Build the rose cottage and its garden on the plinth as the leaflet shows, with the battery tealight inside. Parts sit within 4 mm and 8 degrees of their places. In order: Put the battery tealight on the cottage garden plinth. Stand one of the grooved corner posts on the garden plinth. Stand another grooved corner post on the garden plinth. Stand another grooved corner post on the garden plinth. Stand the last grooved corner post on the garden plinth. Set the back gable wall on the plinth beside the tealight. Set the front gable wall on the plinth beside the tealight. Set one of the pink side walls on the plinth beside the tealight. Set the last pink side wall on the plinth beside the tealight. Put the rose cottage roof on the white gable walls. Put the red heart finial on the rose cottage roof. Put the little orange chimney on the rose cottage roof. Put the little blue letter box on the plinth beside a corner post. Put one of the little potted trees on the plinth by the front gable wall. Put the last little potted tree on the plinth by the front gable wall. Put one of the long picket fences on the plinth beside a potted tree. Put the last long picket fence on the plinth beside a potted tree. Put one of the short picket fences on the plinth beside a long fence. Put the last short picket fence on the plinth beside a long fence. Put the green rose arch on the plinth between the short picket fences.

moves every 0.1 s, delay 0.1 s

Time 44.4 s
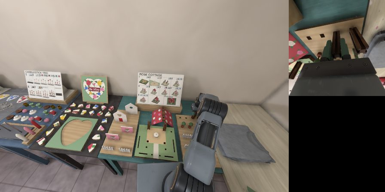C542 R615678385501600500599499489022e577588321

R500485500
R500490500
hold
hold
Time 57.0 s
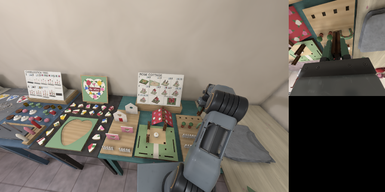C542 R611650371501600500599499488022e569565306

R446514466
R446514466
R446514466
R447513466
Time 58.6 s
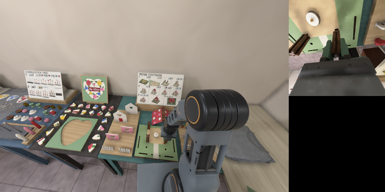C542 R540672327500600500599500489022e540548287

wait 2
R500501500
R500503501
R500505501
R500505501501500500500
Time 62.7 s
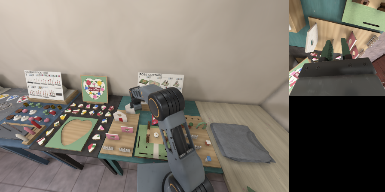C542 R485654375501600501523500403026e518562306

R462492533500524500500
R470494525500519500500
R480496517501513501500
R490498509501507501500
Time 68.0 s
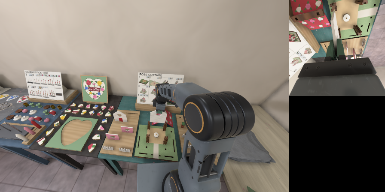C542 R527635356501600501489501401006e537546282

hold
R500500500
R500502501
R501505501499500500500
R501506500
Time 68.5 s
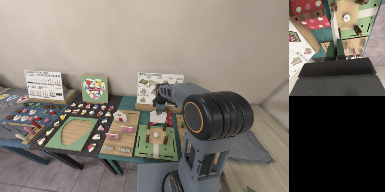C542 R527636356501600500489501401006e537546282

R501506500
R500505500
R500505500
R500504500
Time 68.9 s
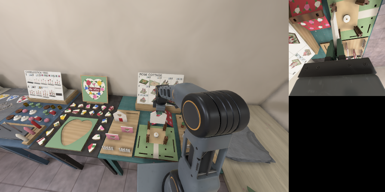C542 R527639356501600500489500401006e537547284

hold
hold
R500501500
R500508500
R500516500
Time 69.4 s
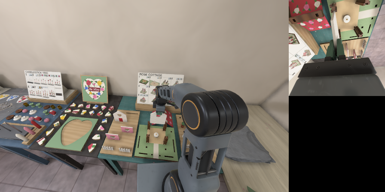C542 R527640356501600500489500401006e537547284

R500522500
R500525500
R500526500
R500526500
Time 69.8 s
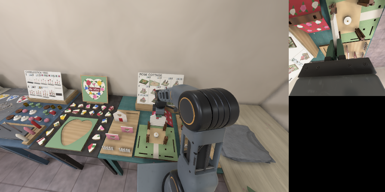C542 R527648356501600500489500401006e536548289

R500525499
R500523499
R500517500
R500511500
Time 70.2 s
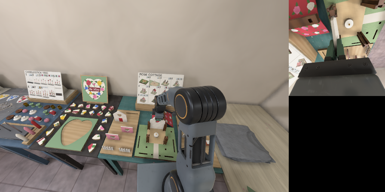C542 R527659356501600500489500401006e535551295

hold
R500501500
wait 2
R500500500
hold
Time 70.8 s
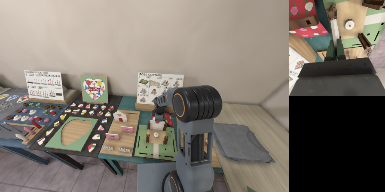C542 R527661356501600500489500401006e535552296

hold
hold
R500500500500500500513
hold
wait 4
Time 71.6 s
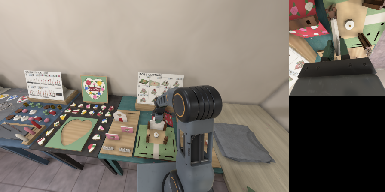C542 R527661356501600500489500401019e535552296

hold
hold
hold
R500490500
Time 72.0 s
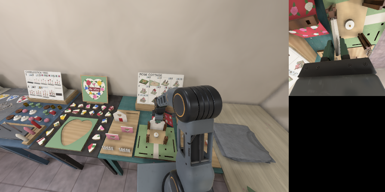C542 R527661356501600500489500401019e535552296

R498480501500500500507
R490474504
R478475508
R462485513
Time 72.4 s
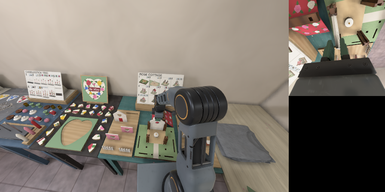C542 R526655357501600500489500401019e535550293

R451495516
R445502518
R444502519
R444502519500500501500
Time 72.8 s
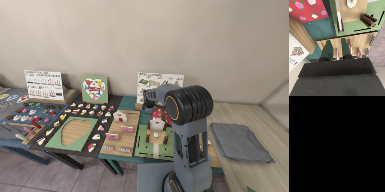C542 R507651363501600500489500401026e528553297

R443501519
R443502519
R444502519
R444502519
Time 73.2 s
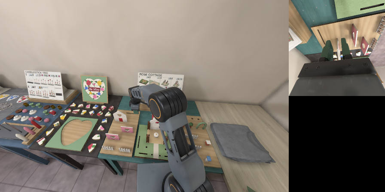C542 R484651371501600500489500401026e517562305

R444502519
R446502518
R451502517
R463501513
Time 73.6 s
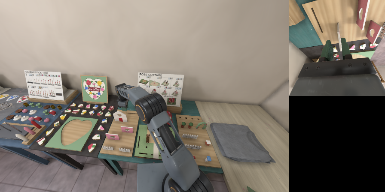C542 R461652379501600500489500401026e505576312

R475501509
R488500504
hold
R500500501
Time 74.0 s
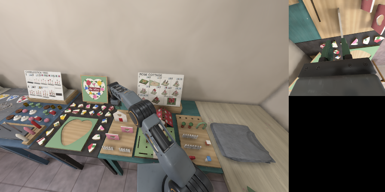C542 R449652383501600500489500401026e498587316

hold
hold
hold
hold
R500508493500501500500
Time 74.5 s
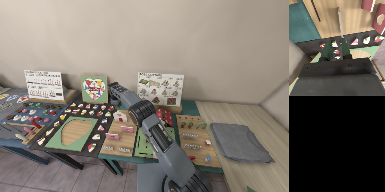C542 R449652383500600500489500401026e498588316

R499517488
R499525488
R499528494500500500474
R500528498
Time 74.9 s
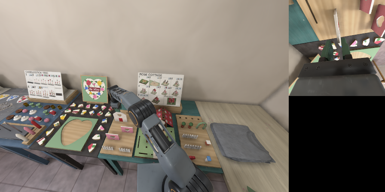C542 R449658380500600500488500401026e498586315

R500523499
R500513499
R500505500
hold
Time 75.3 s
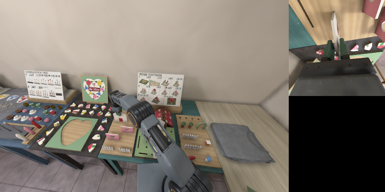C542 R449668379501600500488500401014e497589316

hold
hold
R500498500
R500492500
R500486500
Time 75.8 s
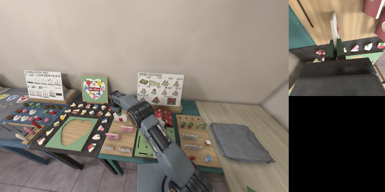C542 R449668379500600500488500401006e497589316

R500483500
R500485500
R500490500
hold
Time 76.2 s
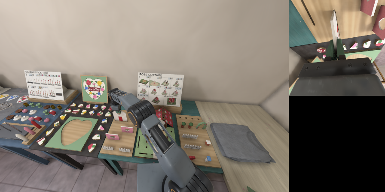C542 R448662379500600500488500401006e497586315

hold
hold
hold
R502488500
R505476497
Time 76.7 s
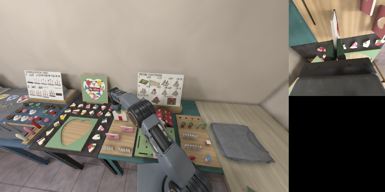C542 R448661379500600500488500401006e497586315

R516465490
R528462482
R541468474
R549480468500500500500
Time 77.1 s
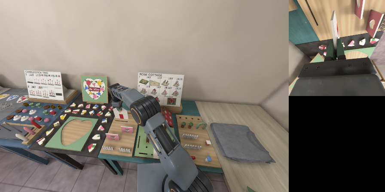C542 R455649375500600500488500401006e503574310

R553487465
R554488465
R554489465
R554490465
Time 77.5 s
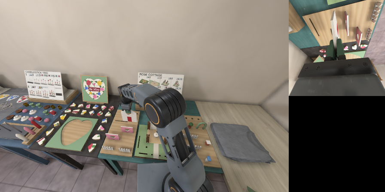C542 R475642361500600501488501401006e517556296

R554489464
R554489465
R554489465
R554490465
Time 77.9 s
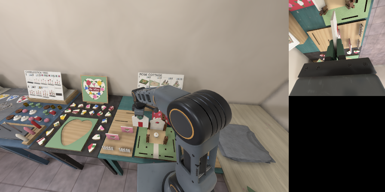C542 R497637347499600501488501401006e530546280

R552490466500499499500
R548492469
R535500478
R520509487
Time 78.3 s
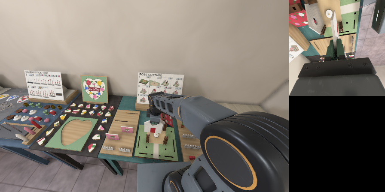C542 R518633332500600501489501401006e540543261

R508509495
hold
hold
hold
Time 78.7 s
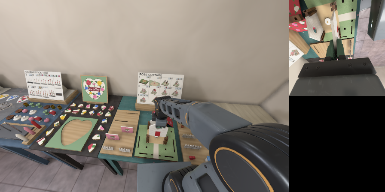C542 R524636329500600500489501401006e541543258

hold
R501501500
R501503500
R501505500
R500506500
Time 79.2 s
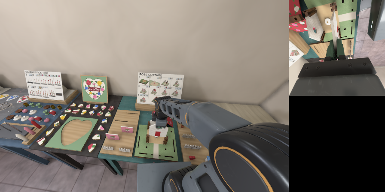C542 R524636329500600500489501401006e541543258

R500506500
R500505500
R500505500
hold
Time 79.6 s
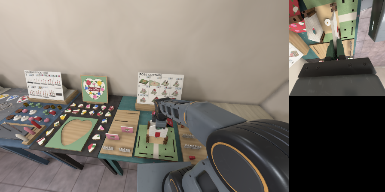C542 R524639329500600501489501401006e541543260

hold
hold
R501508500
R501517500
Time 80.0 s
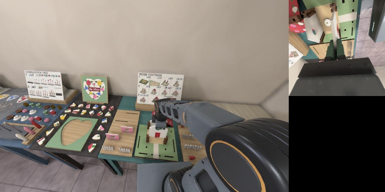C542 R524640329500600501489501401006e541543260

R500523500
R500524500
R500525500
R500526500
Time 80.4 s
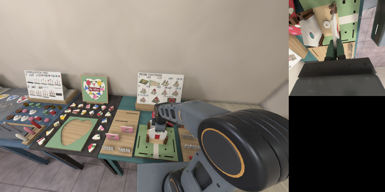C542 R524648329500600500489500401006e539543266

R500525500
R500523500
R500517500
R500511500
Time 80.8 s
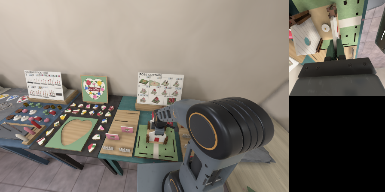C542 R524659329500600500489500401006e537544275

R500505500
hold
hold
hold
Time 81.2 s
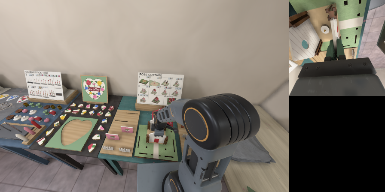C542 R524662329500600500489501401006e536545278

R500500500499500500513
hold
hold
hold
hold
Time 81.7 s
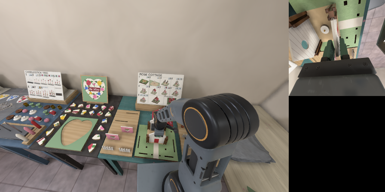C542 R524662329500600500489500401019e536545278

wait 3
R500489500
R498479500500500500507
R489475502
R476479504
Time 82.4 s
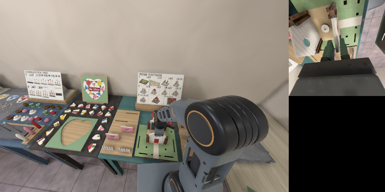C542 R524658329500600500489500401019e537544275

R460492506
R448505507
R442513508
R441514509
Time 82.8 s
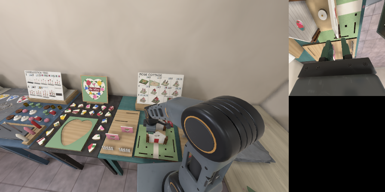C542 R509653331501600500489500401026e533545276

R442514508500501501500
R441514508
R441514509
R441514509
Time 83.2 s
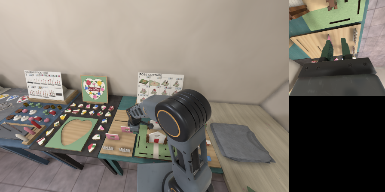C542 R481660335501600500488500401026e517552288

R442514508
R442514508
R444513508
R448512508
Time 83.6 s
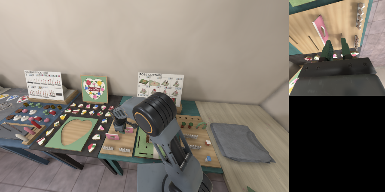C542 R460664338501600500488500401026e506560293

R460510506
R473507504
R487504502
hold
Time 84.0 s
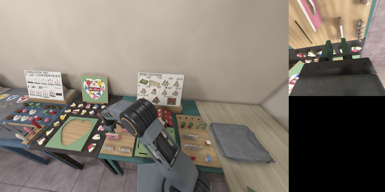C542 R443668341501600500488500401026e496569297

hold
R500500501
hold
R500500500
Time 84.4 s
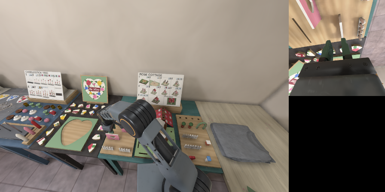C542 R442669341500600500488500401026e495570297

hold
hold
R499506494
R498513489
R498520488500500499500
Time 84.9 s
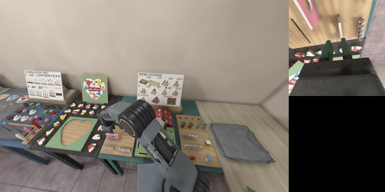C542 R441671339500600500488500401026e494570296

R499523492500500499474
R500522496
R500518498
R500511500
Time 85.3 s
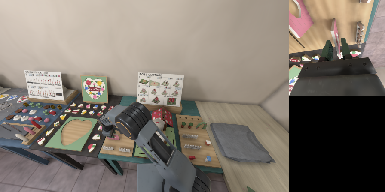C542 R441679337501600500488500401025e491573297

hold
hold
hold
hold
R500498500
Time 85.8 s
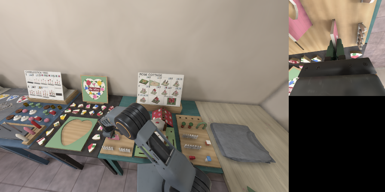C542 R441681337501600500488500401006e490575298

R500492500
R500486500
R500483500
R500485500
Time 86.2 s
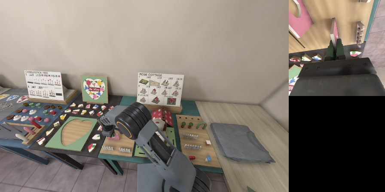C542 R441677337501600500488500401006e491573297

R500490500
hold
hold
hold
R511495500500495500500
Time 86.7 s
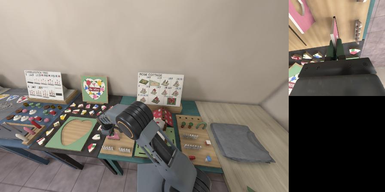C542 R441674337501600500488500401006e493571296

R523488501500490501500
R538480502500484501500
R548475503500479500500
R554471503500475499500
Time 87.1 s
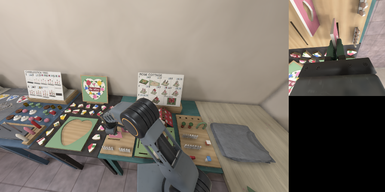C542 R450670337500600500501500400006e499565295

R557470503500474499500
R558470502500474499500
R558470503500474499500
R558470503500474499500
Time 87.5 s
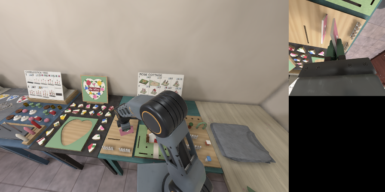C542 R473658338500600500537500407006e515553289

R558470503499474499500
R558470503499474499500
R558470503500474500500
R558470503500475500500
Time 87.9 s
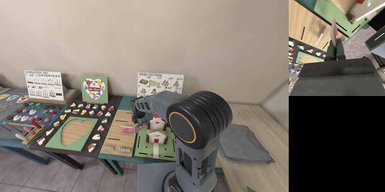C542 R497645339500600500568500427006e530546279

R558470502500475499500
R558470503500474499500
R558473503500474499500
R557489503500474499500
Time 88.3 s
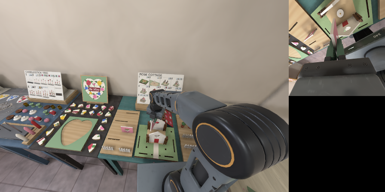C542 R521633340499600500590501457006e539543267

R552509503500476499500
R535532502500484499500
R517547501500493499500
R505544500
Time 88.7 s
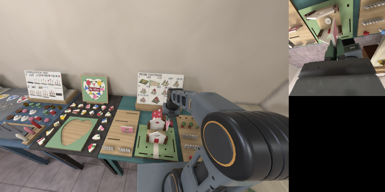C542 R540635341499600500599501487006e541543267

R501531501
R500516500
hold
hold
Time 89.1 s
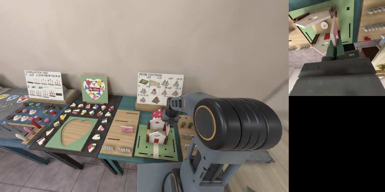C542 R542649340500600500599500488006e541544276

hold
hold
R500501501
R500503500500499499500
R499505500
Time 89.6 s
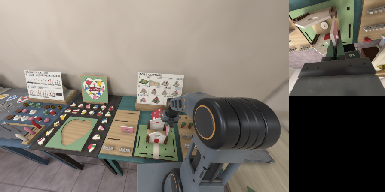C542 R542649341500600500599500489006e541544276

R499506500
R499506500
R500506500
R500506500
